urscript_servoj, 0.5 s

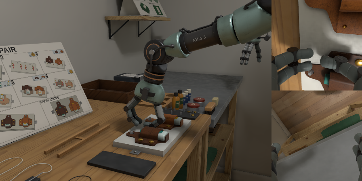R joints 25 0 82 0 -107 -90, 544 -238 154, 0 0 -100, 0 100 0, 126, tips 0 -75 146, 12 74 147, -12 74 147. L joints 0 44 65 45 -59 8, 426 593 29, 22 10 -97, -88 -41 -24, 10, tips 0 14 127, 12 -13 130, -12 -14 130. Torso joints 892. Base. Camera -193 1120 326, 76 -62 -22, -63 -78 0
servoj([0.4378, -0.0010, 1.4336, -0.0026, -1.8713, -1.5712]) # right
rq_move(0) # right
set_thumb([0.000, -0.075, 0.146]) # right
set_index([0.012, 0.074, 0.147]) # right
set_middle([-0.012, 0.074, 0.147]) # right
servoj([0.0029, 0.7672, 1.1372, 0.7830, -1.0268, 0.1346]) # left
rq_move(234) # left
set_thumb([0.000, 0.014, 0.127]) # left
set_index([0.012, -0.013, 0.130]) # left
set_middle([-0.012, -0.014, 0.130]) # left
set_torso([0.892])
set_base([0.000, 0.000, 0.0000])

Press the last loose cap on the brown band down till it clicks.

servoj([0.4501, -0.0099, 1.4158, -0.0138, -1.8693, -1.5707]) # right
servoj([0.0641, 0.7153, 1.0140, 0.7599, -0.9796, 0.0609]) # left
rq_move(229) # left
set_thumb([0.000, 0.017, 0.132]) # left
set_torso([0.890])
set_base([0.000, 0.000, 0.0003])
